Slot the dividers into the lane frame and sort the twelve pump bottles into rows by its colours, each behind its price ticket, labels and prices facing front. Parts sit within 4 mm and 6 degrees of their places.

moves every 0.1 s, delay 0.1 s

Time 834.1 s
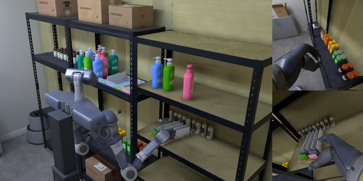C522 R557748675468548582593500536096t515488623i521606624m504606625r487607622l472604602e495769589 L462779747538584540571501429013t515467624i524439625m506439625r490460566l479461560e408773661

B506437500
B506438500
B506439500
B506441500
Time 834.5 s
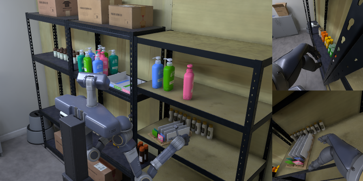C522 R578748657468548582593500536096t515488623i521606624m504606625r487607622l472604602e516769570 L483779728538584540571501429013t515467624i524439625m506439625r490460566l479461560e430773643

B505444500
B505448500
B505452500
B504456500
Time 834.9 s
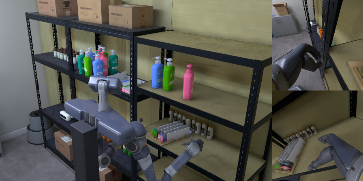C522 R597748641468548582593500536096t515488623i521606624m504606625r487607622l472604602e534769555 L501779713538584540571502429013t515467624i524439625m506439625r490460566l479461560e448773627

B503461500
B503467500
B503474500
B502481500
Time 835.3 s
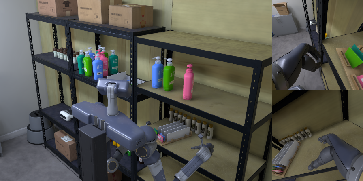C522 R608748631468548582593500536096t515488623i521606624m504606625r487607622l472604602e545769545 L513779703538584540571502429013t515467624i524439625m506439625r490460566l479461560e459773617

B501487500
B501494500
hold
hold
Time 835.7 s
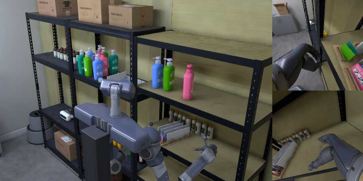C522 R611748629468548582593500536096t515488623i521606624m504606625r487607622l472604602e548769543 L515779701538584540571501429013t515467624i524439625m506439625r490460566l479461560e462773615

hold
hold
hold
hold
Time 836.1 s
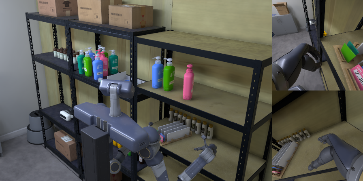C522 R611748629468548582593500536096t515488623i521606624m504606625r487607622l472604602e548769543 L515779701538584540571501429013t515467624i524439625m506439625r490460566l479461560e462773615

hold
hold
hold
R498496500 L498497500
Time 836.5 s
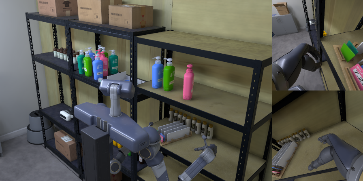C522 R611748629468548582593500536096t515488623i521606624m504606625r487607622l472604602e548769543 L515780701538584540571501429013t515467624i524439625m506439625r490460566l479461560e462773615

R499491500e501491500 L499491500e501491500
R499484500e499483500 L499484500e500483500
R498478500e500479500 L498478500e501479500
R497473500e504478500 L498474500e504478499
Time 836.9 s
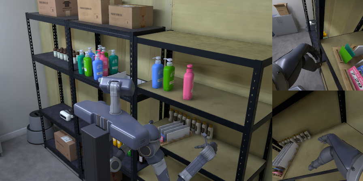C522 R611742629468548582593500536096t515488623i521606624m504606625r487607622l472604602e548763542 L515773701538584540571501429013t515467624i524439625m506439625r490460566l479461560e462767615

R498475500e503478500 L498476500e503479499
R499478500e501479500 L499479499e502479499
R499480500e500480500 L499480500e501480500
R498480500e500480500 L499481500e500480500
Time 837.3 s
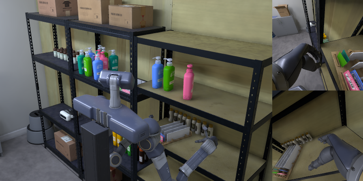C522 R611731629468548582593500536096t515488623i521606624m504606625r487607622l472604602e549753542 L515763701538584540571501429013t515467624i524439625m506439625r490460566l479461560e463757614

R498480500e499480500 L498481500e500480500
R498479500e500480500 L498480500e500480500
R498479500e500480500 L498479500e501480500
R498481500e499481501 L499481500e500480501
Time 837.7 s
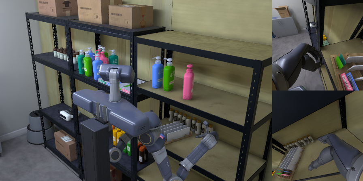C522 R611722629468548582593500536096t515488623i521606624m504606625r487607622l472604602e549744542 L515754701538584540571501429013t515467624i524439625m506439625r490460566l479461560e463748614

R498487500e496483501 L499487500e496482502
R498494500 L498495500
hold
hold
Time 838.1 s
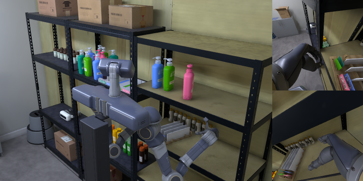C522 R610719629468548582593500536096t515488623i521606624m504606625r487607622l472604602e548740543 L515751701538584540571501429013t515467624i524439625m506439625r490460566l479461560e462744615

R499498500
hold
L499499500
L505500502502501500500
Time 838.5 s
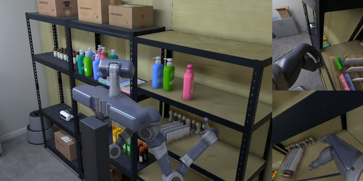C522 R611719629468548582593500536096t515488623i521606624m504606625r487607622l472604602e548740542 L516750701538584540571501429013t515467624i524439625m506439625r490460566l479461560e462744615

L512503506504503500500
L520505509505505501500
L526506512506506502500
L532506515508505502500
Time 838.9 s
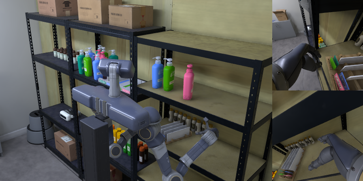C522 R611719629468548582593500536096t515488623i521606624m504606625r487607622l472604602e548740542 L525752705539581543566508425013t515467624i524439625m506439625r490460566l479461560e466743616

L537507516510505502500
L540505517506505502500
L540502519501505501500e540481506
L540497521495505501500
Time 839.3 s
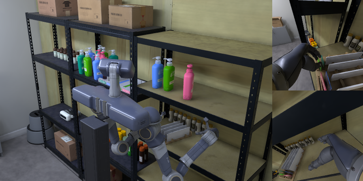C522 R611719629468548582593500536096t515488623i521606624m504606625r487607622l472604602e548740542 L543755713540579547560516422013t515467624i524439625m506439625r490460566l479461560e479738618

L540494522490505502500
L536493521488505503500
R498499500 L532493518489505503500
L526495515491504502500
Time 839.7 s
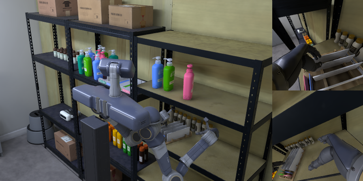C522 R611719629468548582593500536096t515488623i521606624m504606625r487607622l472604602e548740542 L560753721538587530553506416013t515467624i524439625m506439625r490460566l479461560e499724627

L520497512492504501500
L511502507
L503507503498501500500
L499506500
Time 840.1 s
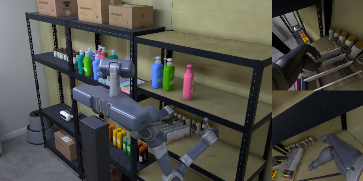C522 R611719629468548582593500536096t515488623i521606624m504606625r487607622l472604602e548740542 L566754724538590522550500414013t515467624i524439625m506439625r490460566l479461560e505718633

L499502500
hold
L498499500
L498500500
L498506500
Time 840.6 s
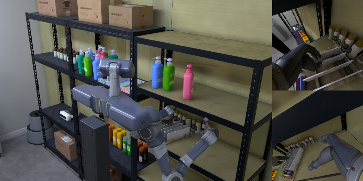C522 R611719629468548582593500536096t515488623i521606624m504606625r487607622l472604602e548740542 L566755724538590522550500413013t515467624i524439625m506439625r490460566l479461560e504718633

L497512500
L497514500e500501501
L498514500e500501502
L499511499
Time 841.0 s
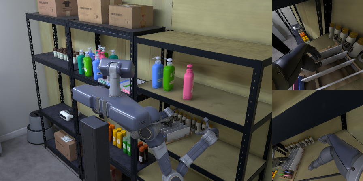C522 R611719629468548582593500536096t515488623i521606624m504606625r487607622l472604602e548740542 L566760724538590522550500414013t515467624i524439625m506439625r490460566l479461560e504720634

L498508499
L498504500
hold
hold
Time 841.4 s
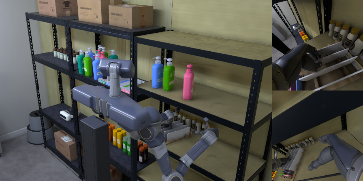C522 R611719629468548582593500536096t515488623i521606624m504606625r487607622l472604602e548740542 L566764724538590522550500414013t515467624i524439625m506440625r490460566l479461560e503720634

hold
hold
Lm500499501
L497499501
hold
Lm500498500
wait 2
Lt500495500i500505500m500504500
hold
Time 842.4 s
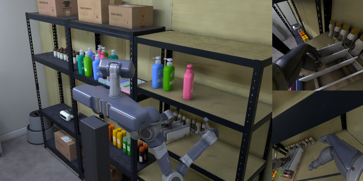C522 R611719629468548582593500536096t515488623i521606624m504606625r487607622l472604602e548740542 L566763724538590522550500413012t515467624i524439626m506440625r490460566l479461560e503721634

Li499506500m500504500
Lt500495500i499506500m500505500
Li500506500m500504500
Lt500501500i500502499m500505500
